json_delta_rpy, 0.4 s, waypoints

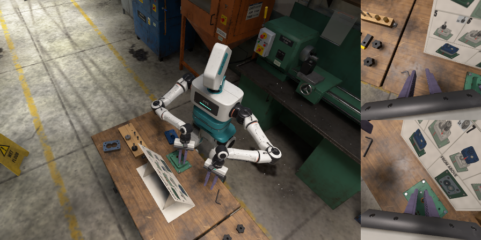R 456 94 946, 26 16 -95, 56 -83 1, 20. L 488 341 999, 33 8 -94, 22 -98 0, 32. Base. Camera 1111 630 2310, -50 -44 -75, -69 72 4

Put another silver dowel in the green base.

{"right": {"position": {"x": 5.7, "y": -66.7, "z": 37.3}, "rotation": {"roll": 0.1, "pitch": 0.8, "yaw": -7.1}, "grip": 0.23}, "left": {"position": {"x": 0.0, "y": -0.3, "z": 0.0}}, "base": {"forward": -0.2, "left": 0.0, "turn_left": 0.0}}
